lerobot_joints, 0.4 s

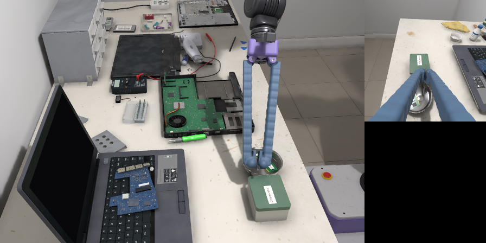R joints -9 52 112 91 41 -156, 713 381 81, 12 68 -72, 98 -17 0, 2. Torso joints 193. Camera 930 1051 748, -3 -78 -62, -100 6 -2
{"j1.pos": -9.1, "j2.pos": 51.8, "j3.pos": 111.9, "j4.pos": 91.4, "j5.pos": 40.9, "j6.pos": -156.2, "grip.pos": 1, "t1.pos": 193.4}

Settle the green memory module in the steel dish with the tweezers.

{"j1.pos": -8.9, "j2.pos": 51.2, "j3.pos": 112.4, "j4.pos": 90.6, "j5.pos": 41.2, "j6.pos": -155.3, "grip.pos": 0, "t1.pos": 193.4}
